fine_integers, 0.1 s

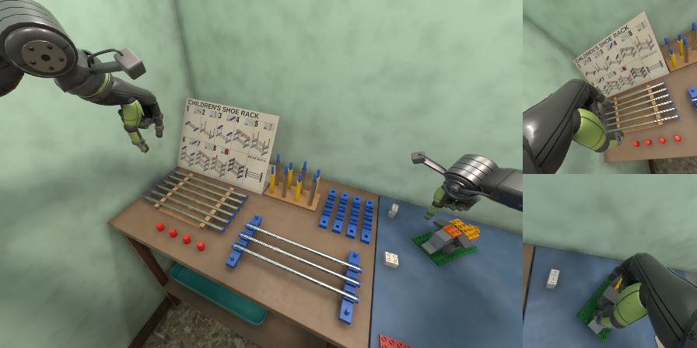R 587 -417 121, 0 0 -100, 69 -72 -1, 38, tips 15 10 125, 15 83 126, 6 43 74, -10 40 66, -21 39 60. L 455 310 364, 0 0 -100, -100 1 0, 25, tips 15 -19 125, 15 -75 125, 6 -44 74, -10 -40 67, -21 -39 59. Base. Camera 106 14 599, 75 13 -65, 17 -99 0
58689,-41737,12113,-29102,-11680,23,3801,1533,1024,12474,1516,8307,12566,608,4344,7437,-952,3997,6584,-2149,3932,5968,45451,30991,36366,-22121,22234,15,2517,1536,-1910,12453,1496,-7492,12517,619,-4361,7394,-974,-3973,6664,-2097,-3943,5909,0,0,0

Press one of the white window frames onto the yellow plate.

61352,-39484,11088,-28153,-13803,44,3223,1533,1824,12374,1516,7607,12466,609,4328,7416,-952,3997,6484,-2149,3932,5868,45439,30981,36367,-22125,22241,28,2541,1525,-1912,12456,1568,-7469,12517,617,-4394,7408,-961,-3995,6713,-2076,-3942,5923,0,3,1
